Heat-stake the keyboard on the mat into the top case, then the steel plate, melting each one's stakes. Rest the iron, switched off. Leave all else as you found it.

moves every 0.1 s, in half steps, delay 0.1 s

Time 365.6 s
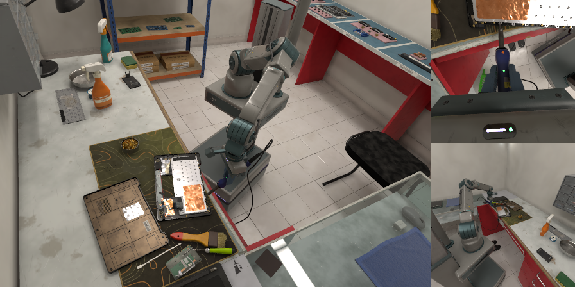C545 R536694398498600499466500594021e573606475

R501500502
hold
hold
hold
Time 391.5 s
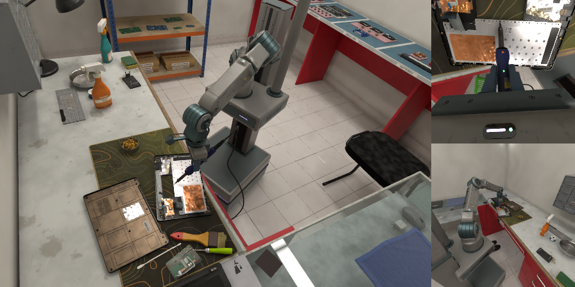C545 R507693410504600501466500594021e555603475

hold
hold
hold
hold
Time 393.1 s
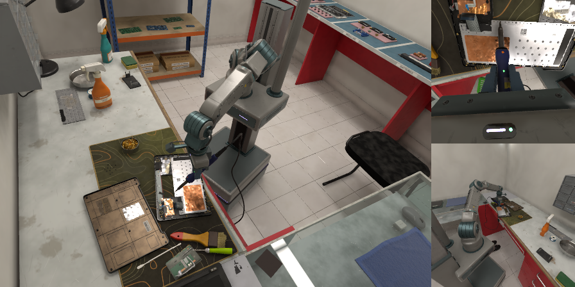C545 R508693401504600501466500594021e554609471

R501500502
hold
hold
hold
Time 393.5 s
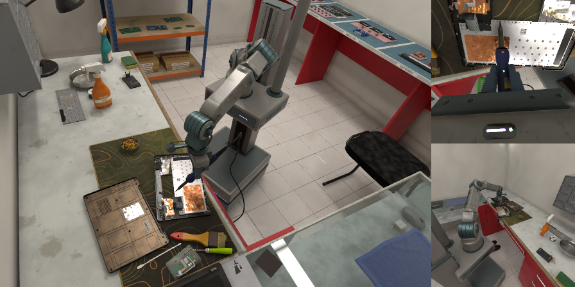C545 R508693401504600501466500594021e554609471

hold
hold
R501500502
hold
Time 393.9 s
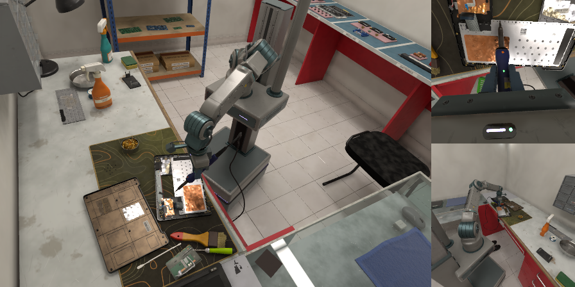C545 R508693401504600501466500594021e554609471

hold
R500500500
hold
hold
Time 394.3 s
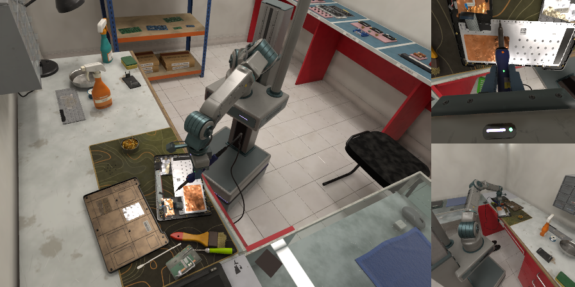C545 R509693401504600501467500594021e554609471

hold
R498500501
hold
hold
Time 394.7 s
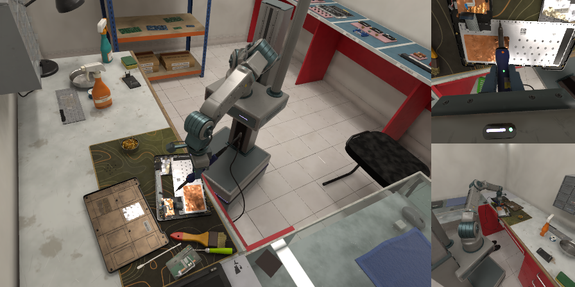C545 R508693401504600501466500594021e554609471

R500500500
hold
hold
hold
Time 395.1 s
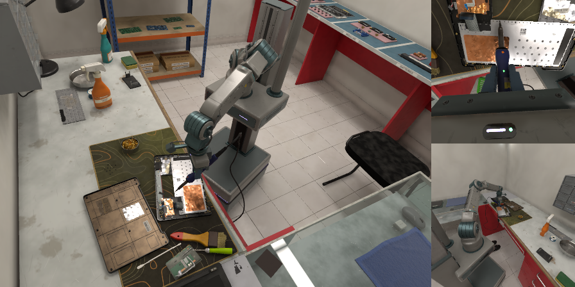C545 R508693401504600501467500594021e554609471

hold
hold
hold
hold
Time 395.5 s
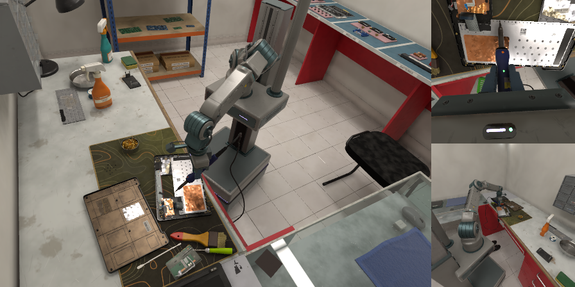C545 R508693401504600501466500594021e554609471

R502496499
R505490503
R522490524
R542492543
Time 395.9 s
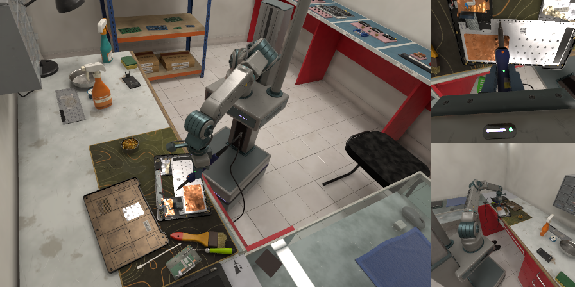C545 R509692402504600501467500594021e554608471

R552494553
R551496554
R550498553
R551500554
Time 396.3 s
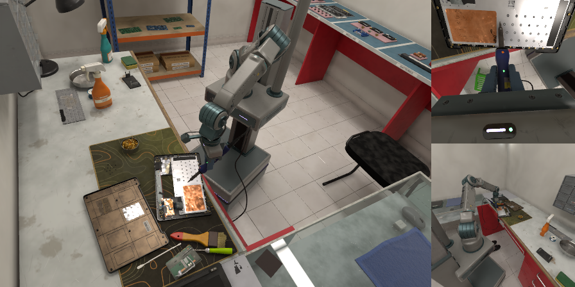C545 R521691414504600501467501594021e565597481

R550504553
R544504549
R529504530
hold
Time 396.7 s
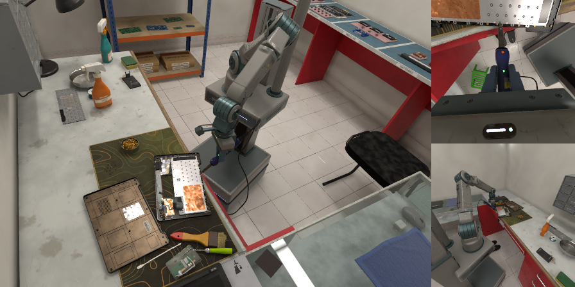C545 R530692424503600501466501594021e571591487

hold
hold
hold
hold
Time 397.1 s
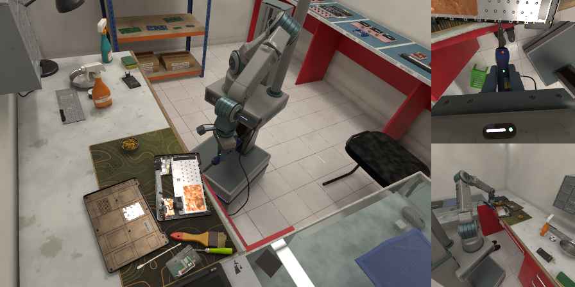C545 R531692424504600501467500594021e571590488

hold
hold
hold
hold
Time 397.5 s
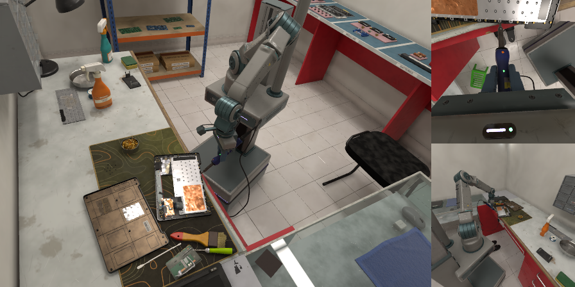C545 R531692424504600501467500594021e571590488

hold
hold
hold
hold
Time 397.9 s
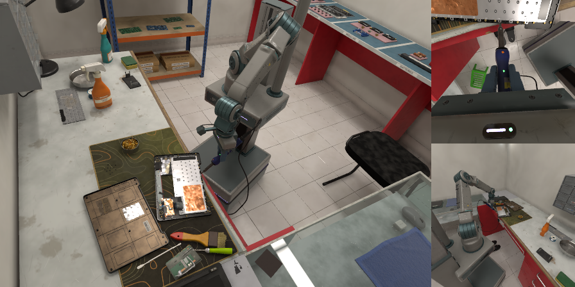C545 R531692424503600501467500594021e571590488

hold
hold
hold
hold
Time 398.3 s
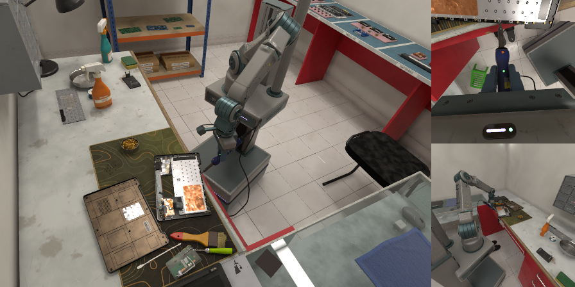C545 R531692424504600501467500594021e571590488

R500500500
R500502500
hold
R497502500
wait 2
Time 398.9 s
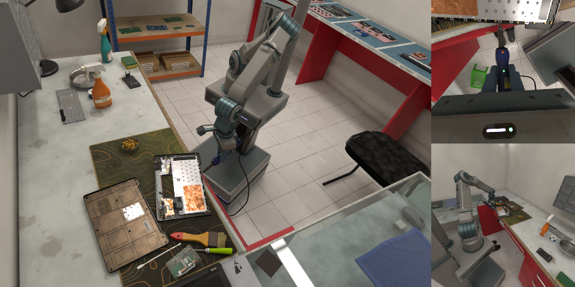C545 R530693424503600501467500594021e571591488

R501500502
hold
hold
R503500500
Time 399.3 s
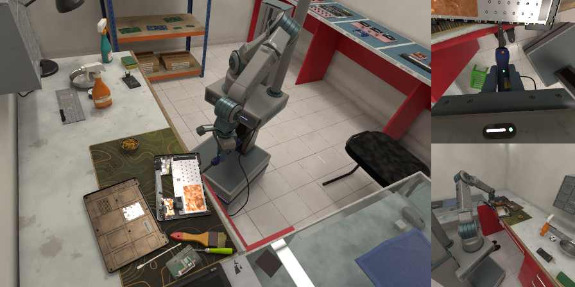C545 R530693424503600501467500594021e571591488

hold
R504500499
hold
hold
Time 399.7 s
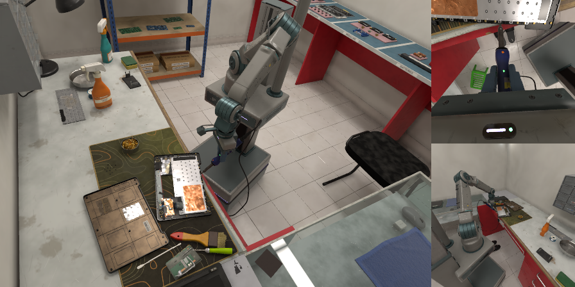C545 R531693424503600501467500594021e572591488

hold
R501490502
R500478503
R490468513500504503500
R476470527499508506500
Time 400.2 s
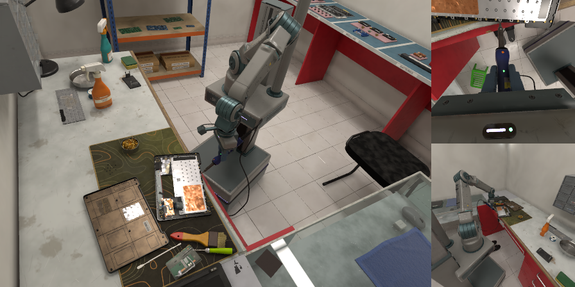C545 R531690424503600501467500594021e572589490

R453482550500514510500
R432498569500520516500
R424506578499522518500e512488521
R421508581499524518500e518496513
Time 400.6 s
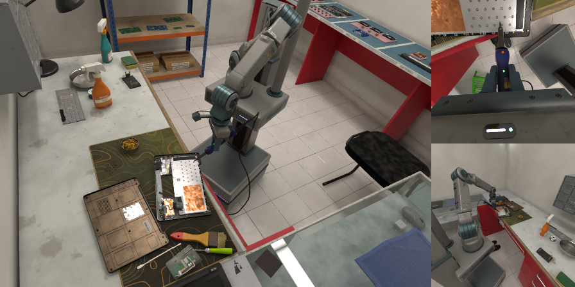C545 R519687436494600500479499598021e573584495

R420508579498524520500e525506503
R418508580498524520500e519506498
R421508581499524518500
R420508582499524518500
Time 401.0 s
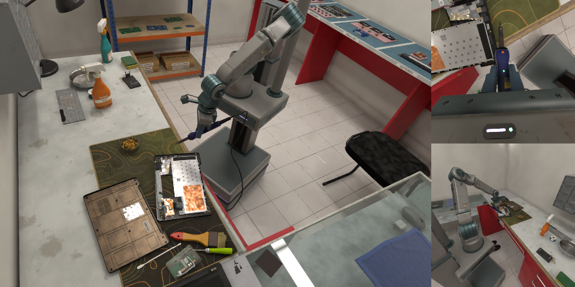C545 R504689451481598500494499600021e576585496

R420506582499524521500
R421506581499524521500
R426506580499524518500
R426506584499524518500
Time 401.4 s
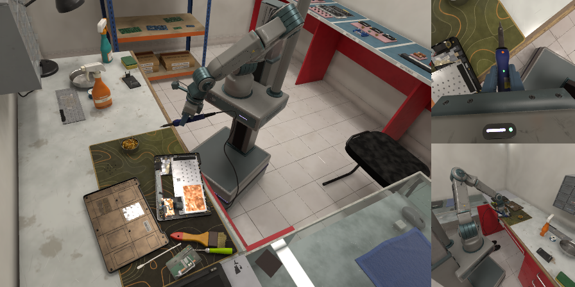C545 R485690471466594504515501599021e573586493

R430506589498524520500e471500492
R436506590498524520500e463496496
R440504591498524520500
R442504595499524521500
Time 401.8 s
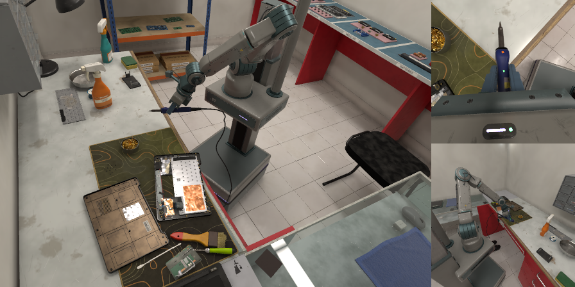C545 R471692488455589509530505595021e567586492

R448506598499524521500
R452506600499524518500
R456504602499524518500
R458504605498524520500
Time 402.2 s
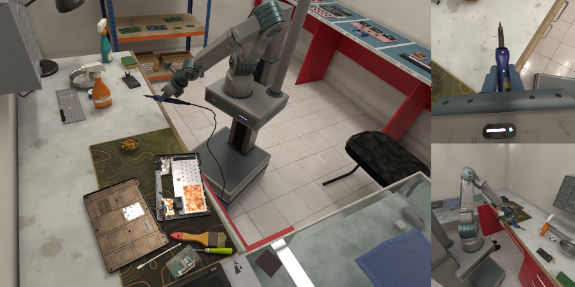C545 R460693509444581517545512588021e556584492

R460502606498524520500
R460502606498524520500e408480548
R461504605498524520500e410490544
R461504605498524520500e413500541
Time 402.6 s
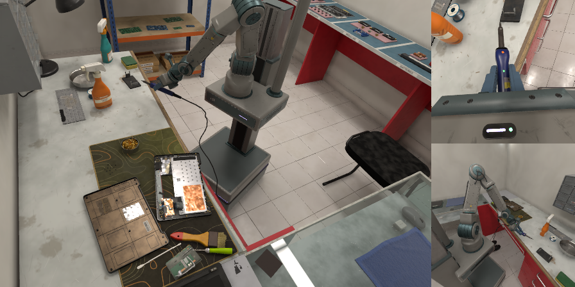C545 R450694535436572528559522577021e532579504

R461502605498524520500e416508536
R461502602498524520500e418514532
R463502601498524520500e421520530
R466504596497522518500e430522528
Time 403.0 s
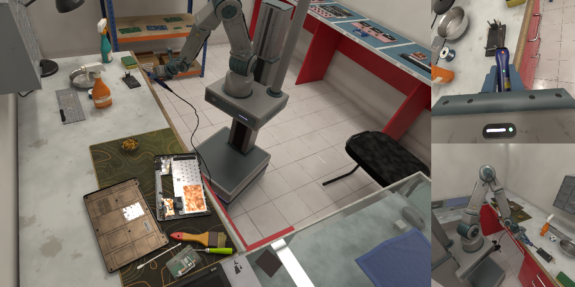C545 R441695558432562539568533565021e514582511

R476502570498516514500e448514531
R487500544499510508500e468504531
R493498521500506503500e485500520
hold
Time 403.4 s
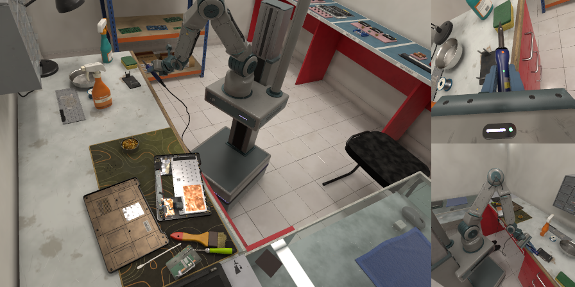C545 R437696571431557545571540558021e506584516

R500500497500500500500
hold
hold
hold
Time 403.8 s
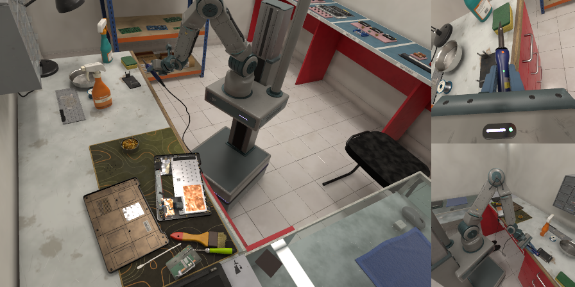C545 R436696572431557546571540557021e506583517

hold
R498498501
hold
hold
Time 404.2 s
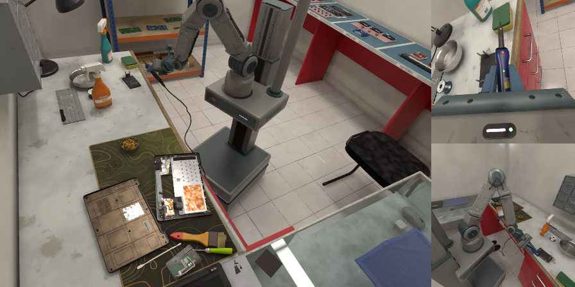C545 R436696572431557546571540557021e506583517

hold
hold
hold
hold
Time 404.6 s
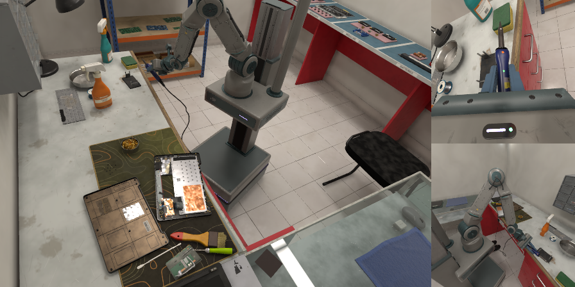C545 R436696572431557546571540557021e506583517

hold
hold
hold
hold
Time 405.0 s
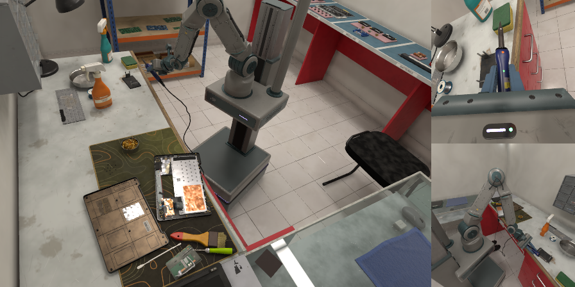C545 R436696572431557546571540557021e506583517

R492500499
R482504497
R468508492
R456510489
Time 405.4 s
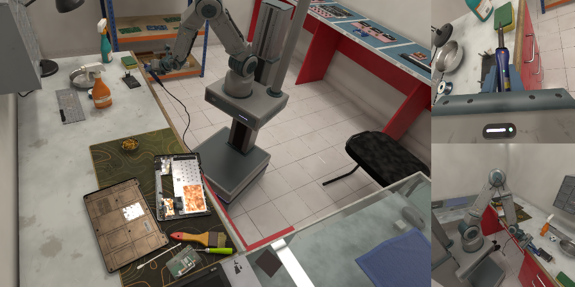C545 R432697571431557546571540557021e504585516

R447512488
R444512488
R444512488
R446514490500498500500e473532486
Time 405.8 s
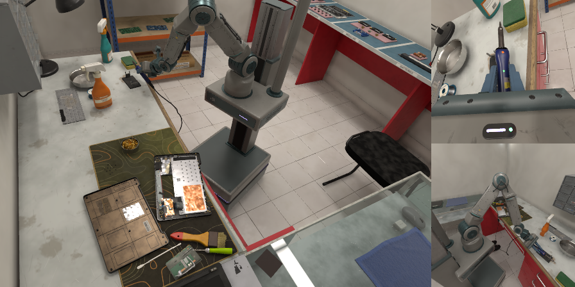C545 R422699569432557546571540557021e500589514

R451514490e476530489
R460516491e477528490
R473516496e481522495
R488520497e483518498
